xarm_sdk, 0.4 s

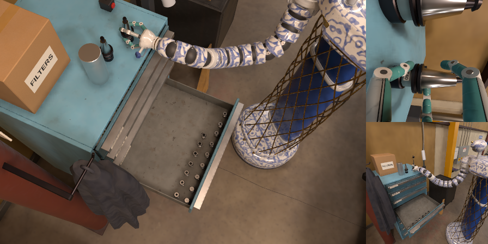R 958 -330 691, 67 -74 -10, -32 -40 86, 63, tips 0 -38 147, 35 20 147, -35 20 147. Camera 1083 645 2008, -15 -33 -93, -93 35 2
arm.set_servo_cartesian([958.1, -330.0, 691.1, 96.3, -29.9, 38.8])
arm.set_gripper_position(379)
arm.move_thumb(0.0, -38.2, 147.0)
arm.move_index(35.1, 19.9, 146.8)
arm.move_middle(-35.2, 19.9, 146.8)

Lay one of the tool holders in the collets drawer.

arm.set_gripper_position(317)
arm.move_thumb(0.0, -35.8, 147.1)
arm.move_index(27.1, 15.8, 146.9)
arm.move_middle(-32.7, 18.1, 146.9)
